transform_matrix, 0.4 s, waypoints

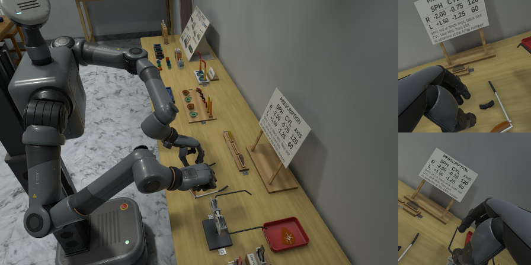R 490 -434 193, 37 14 -92, 93 0 37, 18, tips 17 21 124, 25 66 125, 6 43 75, -13 40 67. L 493 -264 115, 9 -26 -96, -97 -24 -3, 26, tips 17 -25 124, 25 -68 124, 6 -68 125, -13 -41 64. Base. Camera 322 -966 868, 21 74 -64, 96 -27 0
right matrix: -0.050 0.928 0.368 0.490 0.990 -0.003 0.141 -0.434 0.132 0.372 -0.919 0.193; gripper: 0.018; thumb: 0.017 0.021 0.124; index: 0.025 0.066 0.125; middle: 0.006 0.043 0.075; ring: -0.013 0.040 0.067
left matrix: 0.228 -0.969 0.090 0.493 -0.935 -0.244 -0.259 -0.264 0.273 -0.025 -0.962 0.115; gripper: 0.026; thumb: 0.017 -0.025 0.124; index: 0.025 -0.068 0.124; middle: 0.006 -0.068 0.125; ring: -0.013 -0.041 0.064
base: 0.000 0.000 0.000

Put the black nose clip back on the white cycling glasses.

right matrix: 0.023 0.921 0.390 0.531 0.995 -0.060 0.084 -0.391 0.101 0.386 -0.917 0.170; gripper: 0.012; thumb: 0.017 0.026 0.124; index: 0.025 0.064 0.125; middle: 0.006 0.043 0.074; ring: -0.013 0.041 0.067
left matrix: 0.239 -0.970 -0.045 0.502 -0.949 -0.223 -0.222 -0.167 0.205 0.096 -0.974 0.126; gripper: 0.027; index: 0.026 -0.068 0.124; ring: -0.013 -0.040 0.066
